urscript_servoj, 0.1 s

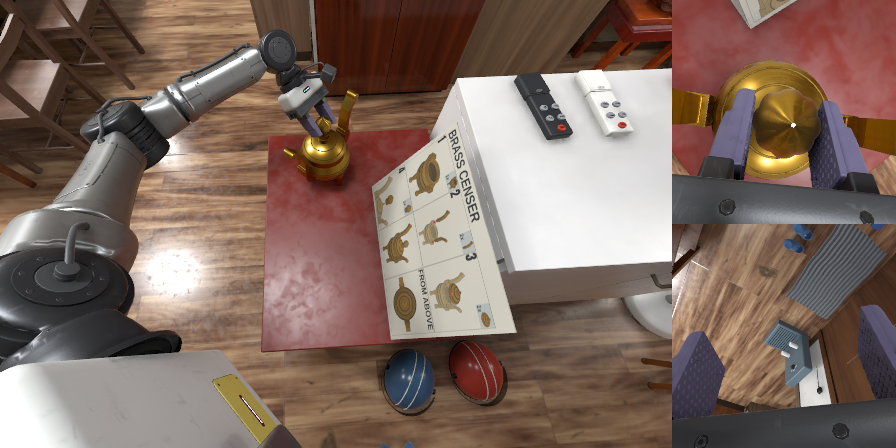R joints 23 122 -14 125 121 -83 23, 305 -457 468, 0 0 -100, 0 -100 0, 94. L joints 37 59 -34 84 105 -82 -75, 521 391 205, 5 -66 -75, -100 -8 0, 39. Torso joints 418. Base. Head 44 68. Camera 201 39 743, 27 26 -93, 69 -72 0
servoj([0.3930, 2.1252, -0.2362, 2.1748, 2.1068, -1.4496, 0.3945]) # right
rq_move(0) # right
servoj([0.6495, 1.0222, -0.6004, 1.4674, 1.8310, -1.4393, -1.3099]) # left
rq_move(149) # left
set_torso([0.418])
set_base([0.000, 0.000, 0.0000])
set_head([0.7605, 1.1818])

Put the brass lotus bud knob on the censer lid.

servoj([0.3920, 2.1249, -0.2354, 2.1748, 2.1067, -1.4492, 0.3950]) # right
servoj([0.6423, 1.0171, -0.6017, 1.4589, 1.8278, -1.4335, -1.3204]) # left
rq_move(175) # left
